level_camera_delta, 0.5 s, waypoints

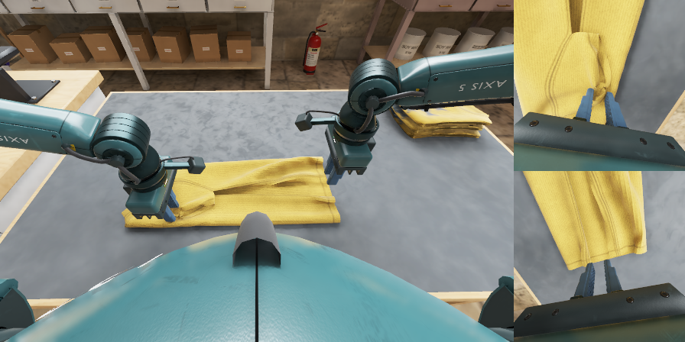R 166 370 279, 0 100 0, 0 0 100, 18. L -188 413 214, 0 100 0, 1 0 -100, 22. Base. Head 0 52. Camera 1281, 0 79 62, 100 0 0

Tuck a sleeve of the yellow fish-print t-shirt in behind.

R500500500 L500480483500500500499
